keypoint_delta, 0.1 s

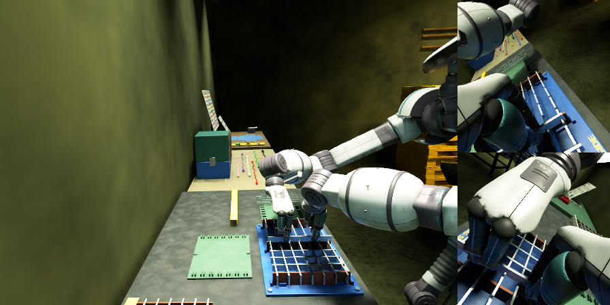R 171 488 921, 0 100 -7, -3 -7 -100, 0, tips 21 49 152, 25 66 154, 9 55 79. L 270 488 919, 0 100 7, -3 7 -100, 0, tips 22 -50 153, 25 -67 155, 9 -56 79. Base. Camera 558, -1 20 98, 100 4 0

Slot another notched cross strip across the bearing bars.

R500501501500500500500500500t505533484i507467482m500500500 L500501500500500496500500504t505464482i507535481m500500500 B500500500
